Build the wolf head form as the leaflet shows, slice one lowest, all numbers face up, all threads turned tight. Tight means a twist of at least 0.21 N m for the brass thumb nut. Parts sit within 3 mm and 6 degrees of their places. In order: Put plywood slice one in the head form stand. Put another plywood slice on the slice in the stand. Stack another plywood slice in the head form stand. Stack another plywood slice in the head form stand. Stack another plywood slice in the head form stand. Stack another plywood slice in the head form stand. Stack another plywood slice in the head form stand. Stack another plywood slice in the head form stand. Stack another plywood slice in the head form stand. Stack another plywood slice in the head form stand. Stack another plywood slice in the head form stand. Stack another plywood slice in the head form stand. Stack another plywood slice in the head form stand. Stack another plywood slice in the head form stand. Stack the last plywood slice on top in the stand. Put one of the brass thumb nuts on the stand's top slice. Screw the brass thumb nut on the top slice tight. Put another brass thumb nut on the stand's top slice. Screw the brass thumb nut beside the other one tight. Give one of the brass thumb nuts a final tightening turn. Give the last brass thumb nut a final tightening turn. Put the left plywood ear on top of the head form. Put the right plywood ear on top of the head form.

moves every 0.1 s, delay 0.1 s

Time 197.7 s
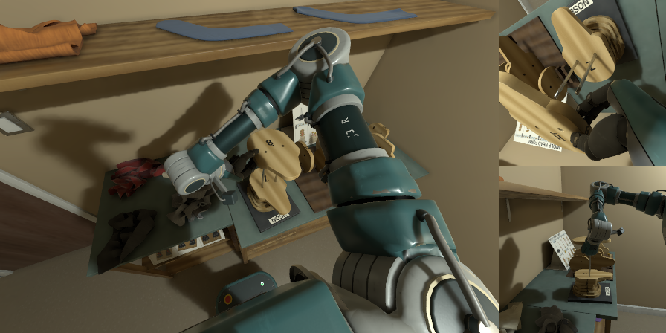C553 R503595333569499572502600500011t515534624i524559625m506560625r490543556l478542551e530533331 E480553

R501520498502499501500e490498499
R501522499e487497498
R501519499501500501500e489496498
R500516499e491500499
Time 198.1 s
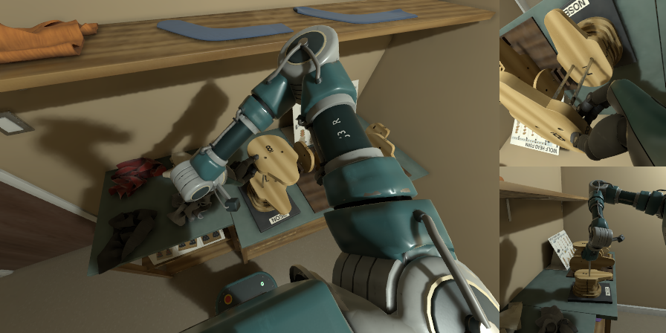C553 R503602333568498573501600502011t515534624i524559625m506560625r490543556l478542551e526532330 E480553

R500513498
R500507498
hold
hold
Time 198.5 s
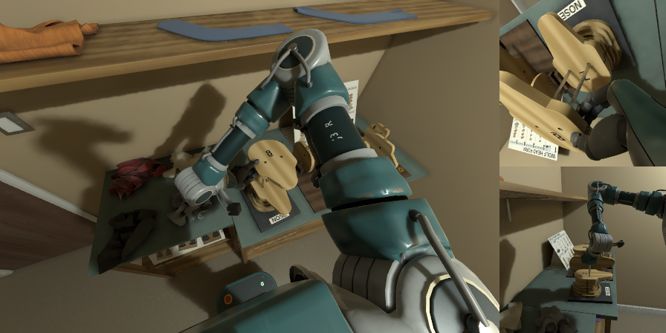C553 R504607333569498573500600502011t515534624i524559625m506560625r490543556l478542551e523534330 E480553

hold
hold
hold
R500499499
R501499499
